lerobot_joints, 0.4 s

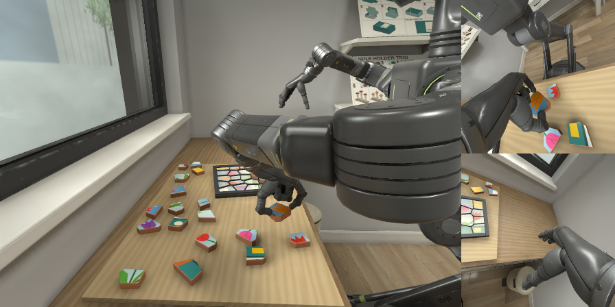R joints 128 80 -101 131 -104 88 -116, 393 -335 257, 0 0 -100, 97 -26 0, 96, tips 15 -12 123, 21 106 124, 4 106 125, -13 107 122, -28 104 102. L joints 89 63 -94 107 122 -86 -97, 336 249 88, 0 0 -100, 75 67 0, 28, tips 17 -17 108, 16 -76 108, 7 -44 65, -10 -41 58, -21 -41 52. Torso joints 260. Base. Camera 254 754 395, 35 -88 -31, -93 -36 -3
{"right_j1.pos": 127.8, "right_j2.pos": 80.1, "right_j3.pos": -100.8, "right_j4.pos": 130.7, "right_j5.pos": -104.2, "right_j6.pos": 87.7, "right_j7.pos": -116.0, "right_grip.pos": 100, "right_thumb_x.pos": 14.9, "right_thumb_y.pos": -12.0, "right_thumb_z.pos": 123.1, "right_index_x.pos": 21.1, "right_index_y.pos": 105.6, "right_index_z.pos": 124.2, "right_middle_x.pos": 4.0, "right_middle_y.pos": 106.3, "right_middle_z.pos": 125.3, "right_ring_x.pos": -12.5, "right_ring_y.pos": 106.7, "right_ring_z.pos": 121.6, "right_little_x.pos": -28.1, "right_little_y.pos": 104.4, "right_little_z.pos": 102.2, "left_j1.pos": 89.1, "left_j2.pos": 62.6, "left_j3.pos": -93.8, "left_j4.pos": 107.4, "left_j5.pos": 122.2, "left_j6.pos": -86.2, "left_j7.pos": -96.7, "left_grip.pos": 29, "left_thumb_x.pos": 16.6, "left_thumb_y.pos": -16.8, "left_thumb_z.pos": 107.5, "left_index_x.pos": 16.1, "left_index_y.pos": -76.4, "left_index_z.pos": 107.9, "left_middle_x.pos": 6.6, "left_middle_y.pos": -43.8, "left_middle_z.pos": 64.9, "left_ring_x.pos": -9.5, "left_ring_y.pos": -40.7, "left_ring_z.pos": 57.7, "left_little_x.pos": -21.4, "left_little_y.pos": -40.6, "left_little_z.pos": 52.5, "t1.pos": 260.0, "forward.pos": 0.0, "left.pos": 0.0, "turn_left.pos": 0.0}

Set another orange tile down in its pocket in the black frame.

{"right_j1.pos": 127.8, "right_j2.pos": 80.2, "right_j3.pos": -100.8, "right_j4.pos": 130.7, "right_j5.pos": -104.2, "right_j6.pos": 87.7, "right_j7.pos": -116.1, "right_grip.pos": 100, "right_thumb_x.pos": 14.9, "right_thumb_y.pos": -12.0, "right_thumb_z.pos": 123.1, "right_index_x.pos": 21.1, "right_index_y.pos": 105.6, "right_index_z.pos": 124.2, "right_middle_x.pos": 3.9, "right_middle_y.pos": 106.3, "right_middle_z.pos": 125.3, "right_ring_x.pos": -12.6, "right_ring_y.pos": 106.7, "right_ring_z.pos": 121.6, "right_little_x.pos": -28.2, "right_little_y.pos": 104.3, "right_little_z.pos": 102.2, "left_j1.pos": 89.5, "left_j2.pos": 47.4, "left_j3.pos": -93.2, "left_j4.pos": 94.8, "left_j5.pos": 122.9, "left_j6.pos": -75.9, "left_j7.pos": -81.9, "left_grip.pos": 14, "left_thumb_x.pos": 16.1, "left_thumb_y.pos": -21.5, "left_thumb_z.pos": 105.4, "left_index_x.pos": 17.1, "left_index_y.pos": -69.3, "left_index_z.pos": 105.8, "left_middle_x.pos": 6.6, "left_middle_y.pos": -44.8, "left_middle_z.pos": 62.9, "left_ring_x.pos": -10.5, "left_ring_y.pos": -41.7, "left_ring_z.pos": 56.7, "left_little_x.pos": -21.1, "left_little_y.pos": -40.7, "left_little_z.pos": 52.3, "t1.pos": 259.8, "forward.pos": -0.1, "left.pos": -0.1, "turn_left.pos": 0.0}
